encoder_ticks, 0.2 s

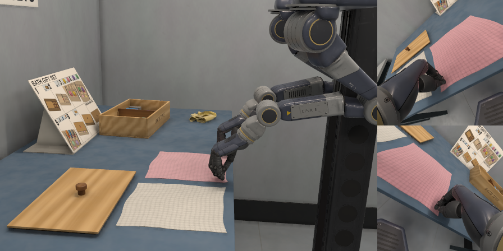R joints 11 -47 -25 122 -28 -38 17, 269 -101 24, 6 4 -100, 100 -1 6, 0, tips 13 52 121, 22 48 125, 2 47 125, -13 47 122, -27 49 109. L joints 19 -46 -23 123 -14 -40 -1, 282 121 25, 4 -4 -100, -100 1 -4, 0, tips 12 -51 122, 22 -47 125, 3 -55 125, -12 -47 122, -28 -49 109. Torso joints 637. Base. Camera 301 1261 475, 8 -96 -26, -100 -8 2
2171,1511,1760,3431,1735,1615,2242,0,13,52,121,22,48,125,2,47,125,-13,47,122,-27,49,109,2265,1528,1785,3442,1890,1588,2042,0,12,-51,122,22,-47,125,3,-55,125,-12,-47,122,-28,-49,109,637,0,0,2048

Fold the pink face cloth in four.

2172,1516,1750,3452,1737,1588,2235,0,19,77,107,19,30,116,5,38,120,-13,47,122,-27,49,109,2270,1533,1773,3461,1886,1562,2042,0,18,-72,110,19,-33,117,4,-49,121,-12,-49,122,-28,-50,109,637,0,0,2048
